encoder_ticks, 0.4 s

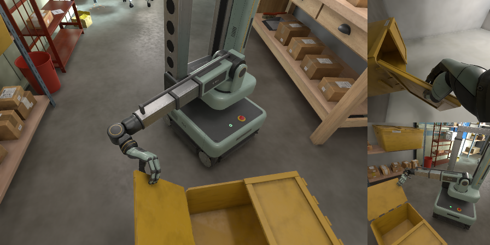R joints 87 85 115 160 82 -94 -139, 310 -653 448, 78 -31 -54, 59 63 50, 14, tips 14 30 123, 21 59 124, 4 60 125, -12 57 122. Torso joints 68. Camera 641 -808 1179, -50 44 -74, 61 79 5
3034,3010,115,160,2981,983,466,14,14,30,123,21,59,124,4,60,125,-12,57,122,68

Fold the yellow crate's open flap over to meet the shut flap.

2939,3119,63,107,2788,1044,345,0,16,37,122,21,57,124,4,59,125,-12,55,121,67
